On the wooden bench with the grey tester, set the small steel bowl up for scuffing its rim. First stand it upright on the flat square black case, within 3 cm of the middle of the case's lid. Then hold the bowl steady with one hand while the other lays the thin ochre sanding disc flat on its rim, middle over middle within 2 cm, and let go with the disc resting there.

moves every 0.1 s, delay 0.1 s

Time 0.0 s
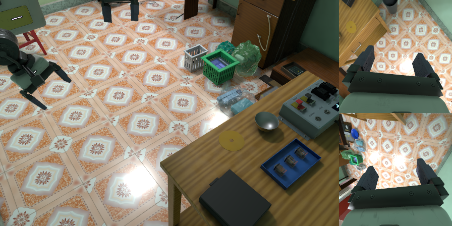C547 R414635394541591505445529422094e326621359 L456617465502584445405519526094e466619561

hold
B503500500
B510500500
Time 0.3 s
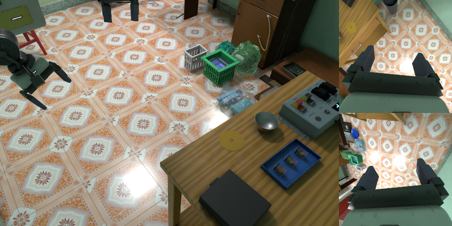C547 R414635394541591505445529422094e326621359 L456617465502584445405519526094e466619561

B521500500
B532500500
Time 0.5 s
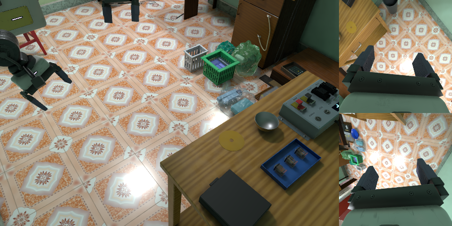C547 R415635392541591505444529422094e327621357 L457617464502584446405519526094e467619560

B542499500
B550499500
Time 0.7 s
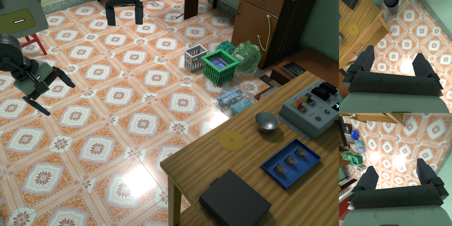C547 R420635387541591505444529422094e330621353 L462617458502584446405519526094e470619555

B557500499
B563500499
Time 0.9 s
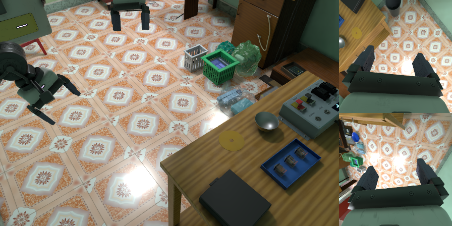C547 R426635378541591505444529422094e336621345 L468617449502584445405519526094e476619547

B568499500
B572499500
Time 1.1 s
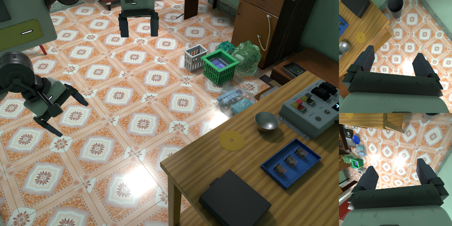C547 R434635367541591505444529422094e343621335 L476617438502584446405519526094e484619536

B572499500
B571500499
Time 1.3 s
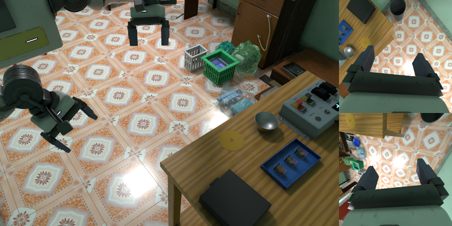C547 R443635354541591504444529422094e352621322 L485617426502584445405519526094e492619525

B569500499
B565499499
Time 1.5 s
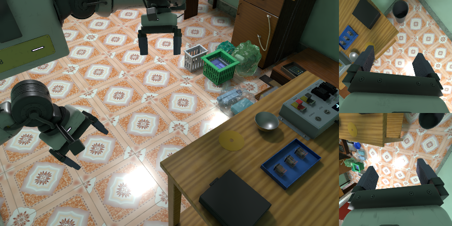C547 R451635343541591504444529422094e361621311 L493617414502584445405519526094e501619513

B559499500
B552500500
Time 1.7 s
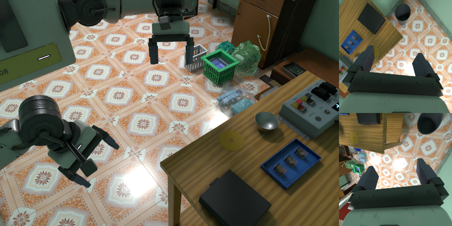C547 R459635332541591504444529422094e369621300 L501617403502584445406519526094e509619501

B544500500
B535500500
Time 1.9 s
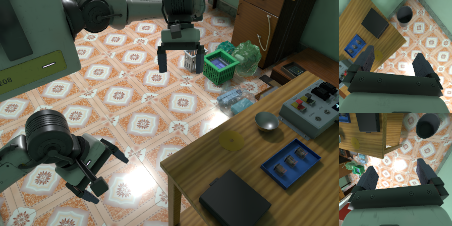C547 R465635323541591504444529422094e375621290 L508617395502584445406519526094e516619492

B525500500
B514500500
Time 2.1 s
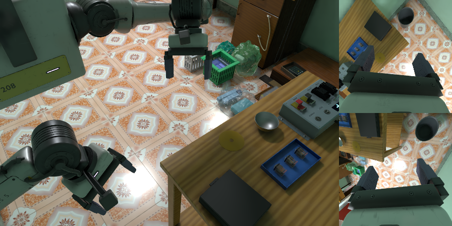C547 R470635318541591504444529422094e380621284 L512617389502584445406519526094e521619486

B504500504
B499500517
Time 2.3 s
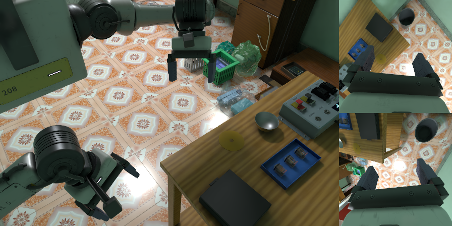C547 R471635316541591504444529422094e382621281 L513617387502584445406519526094e523619483

B499500536
B500500551
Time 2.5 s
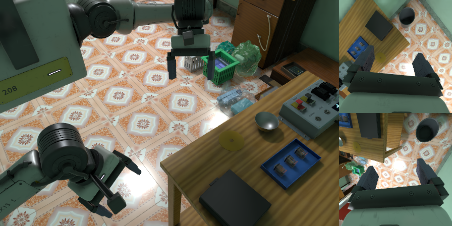C547 R473635319541591506447529421094e384621281 L513617391504584446405519524094e522619485

B501500557
B501500552
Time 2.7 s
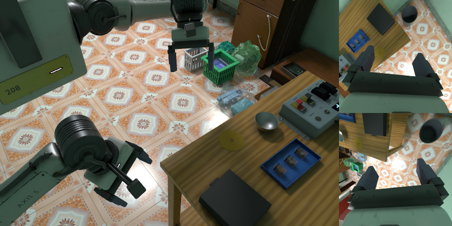C547 R480635326540591509453529417094e393621281 L514617401508584446403520516094e516619494

B500500538
B500500517
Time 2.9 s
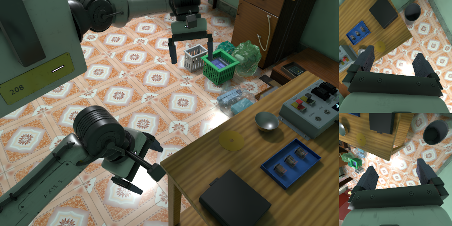C547 R486635333540591512459529413094e404621282 L515617410512584447402519509094e509619504

hold
hold
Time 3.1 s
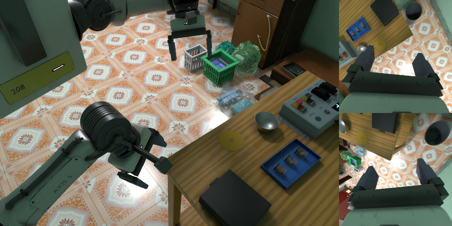C547 R487635334539591513461529413094e408621282 L514617413513584447402519507094e506619508

hold
hold
